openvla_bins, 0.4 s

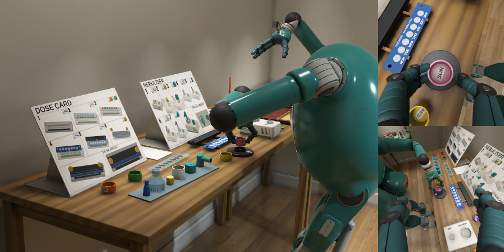R 340 -302 2071, -53 72 -45, -74 -13 66, 126, tips 0 -75 146, 12 74 147, -12 74 147. L 207 54 1947, 6 71 71, 98 11 -19, 38, tips 0 28 145, 12 -28 146, -12 -27 146. Base. Camera 602, 3 -97 -25

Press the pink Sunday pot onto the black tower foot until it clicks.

128 128 128 128 128 128 255 128 128 128 128 128 128 128 128 128 129 137 138 128 129 128 47 128 128 128 128 128 128 128 128 128 128 128 128
